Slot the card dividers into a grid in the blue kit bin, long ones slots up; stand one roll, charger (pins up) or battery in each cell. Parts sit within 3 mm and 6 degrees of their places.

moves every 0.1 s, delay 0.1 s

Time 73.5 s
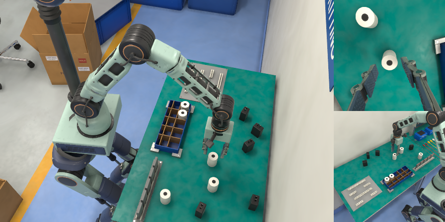C552 R545777417500600500404500527056e477655434

R499514500500499500500
R500506500
hold
hold
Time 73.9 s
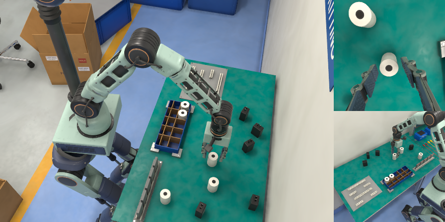C552 R544784417500600500403500526056e480657433

hold
R500500500500500500460
R500500500500500500460
R500500500500500500460
R500500500500500500460
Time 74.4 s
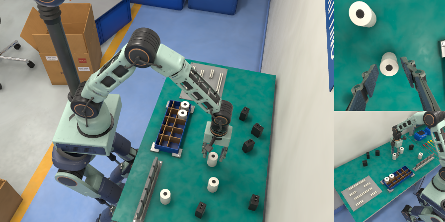C552 R545784417500600500403500526050e480657433

R500500500500500500460
hold
R500498500
R500488500
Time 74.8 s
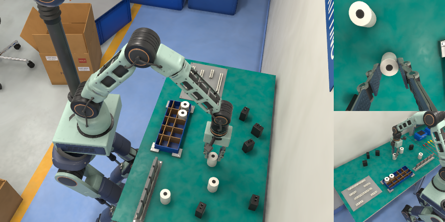C552 R544784417500600500403500526039e480657433

R499477501
R492472509
R485474520
R477482531
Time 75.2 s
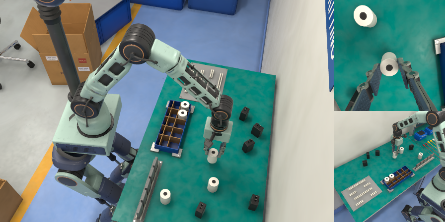C552 R543776418500600500403500526039e475653435

R472491538
R470497541
R469499541
R469500540
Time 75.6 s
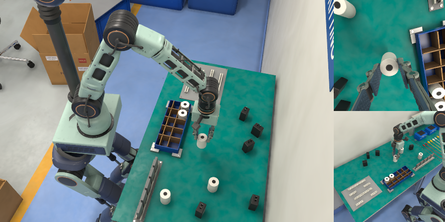C552 R532771434501600500403501526039e464646441

R469500541
R470500540
R472500538
R478499529
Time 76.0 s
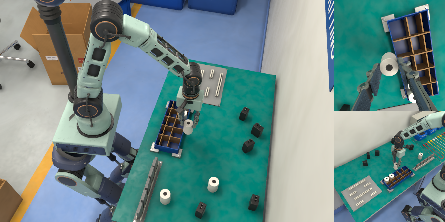C552 R518771451501600500403501526039e454642446

R486499519
R493500509
hold
hold
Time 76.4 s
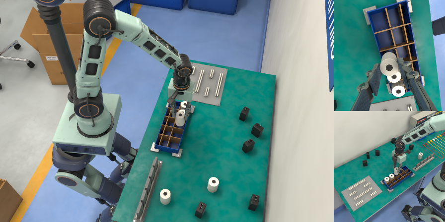C552 R511771460500600500403500526039e449641448

hold
R501507500
R501515500
R501522500
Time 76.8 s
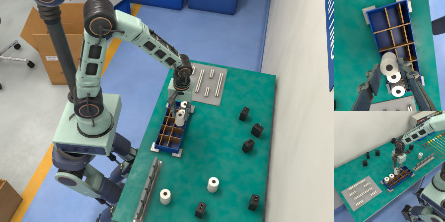C552 R511772460500600500403500526039e450641448

R500523500
R499520500
R499514500
R500507500
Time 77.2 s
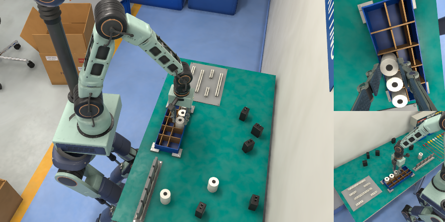C552 R512781460500600500403500526039e457644450

R500502500
hold
hold
hold
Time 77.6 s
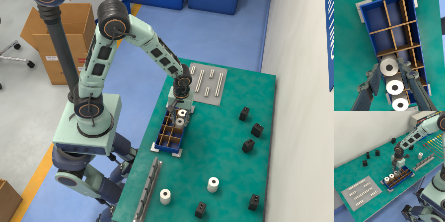C552 R512783460500600500403500526039e459644450

R500500500500500500518
hold
hold
hold
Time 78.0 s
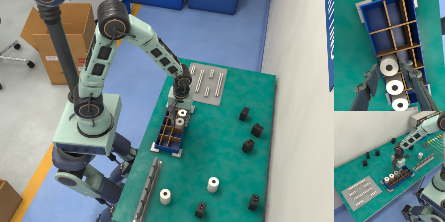C552 R512783460500600500403500526051e459644450

R500498500
R500484500
R502471497
R508474483
